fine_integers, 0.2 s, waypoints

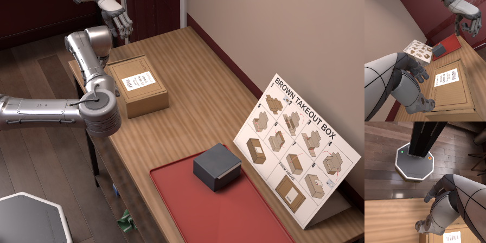R 519 -106 172, 43 -25 -87, -75 43 -50, 31, tips 13 18 134, 16 83 135, 7 47 80, -11 44 71. L 654 192 205, 12 -34 -93, -35 87 -36, 49, tips 13 -18 134, 25 -84 135, 7 -83 135, -12 -84 131. Base. Camera 267 -1413 1333, 27 66 -70, 92 -38 -1
51911,-10621,17192,-14024,24338,-6571,3097,1320,1788,13417,1639,8340,13498,692,4669,8013,-1091,4361,7125,65395,19191,20525,-5729,29775,-5534,4903,1328,-1831,13405,2473,-8358,13518,662,-8349,13520,-1154,-8404,13149,0,0,0

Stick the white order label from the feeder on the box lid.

51900,-10658,17208,-14019,24333,-6556,3090,1279,1738,13419,1641,8348,13497,691,4662,8014,-1091,4377,7115,67184,13597,19209,-4040,30089,-6020,4887,1299,-1823,13402,2471,-8364,13516,659,-8381,13518,-1150,-8393,13150,4,-5,-1
